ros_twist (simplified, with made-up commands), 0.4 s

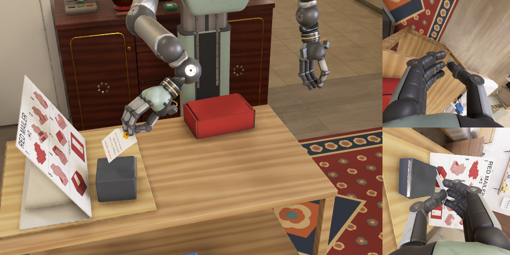R 759 -454 204, 25 -80 -54, 16 -52 84, 0, tips 0 -6 143, 23 2 145, 0 7 147, -23 -2 143. L 564 214 161, 29 10 -95, 86 41 30, 4, tips 0 12 145, 23 -10 146, 0 -10 147, -23 -9 146. Base. Camera 2000 -571 934, -84 20 -51, 24 97 -2

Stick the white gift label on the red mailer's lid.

right_twist: {linear: {x: 0.000, y: 0.003, z: -0.002}, angular: {x: 0.00, y: 0.00, z: 0.00}}
right_gripper: {position: 0.000}
right_thumb: {thumb_x: 0.000, thumb_y: 0.000, thumb_z: 0.000}
right_index: {index_x: 0.000, index_y: 0.000, index_z: 0.000}
right_middle: {middle_x: 0.000, middle_y: 0.000, middle_z: 0.000}
right_ring: {ring_x: 0.000, ring_y: 0.000, ring_z: 0.000}
left_twist: {linear: {x: 0.000, y: 0.000, z: 0.000}, angular: {x: 0.00, y: 0.00, z: 0.00}}
left_gripper: {position: 0.005}
left_thumb: {thumb_x: 0.000, thumb_y: 0.000, thumb_z: 0.000}
left_index: {index_x: 0.000, index_y: 0.000, index_z: 0.000}
left_middle: {middle_x: 0.000, middle_y: 0.000, middle_z: 0.000}
left_ring: {ring_x: 0.000, ring_y: 0.000, ring_z: 0.000}
cmd_vel: {linear: {x: 0.000, y: 0.000}, angular: {z: 0.000}}
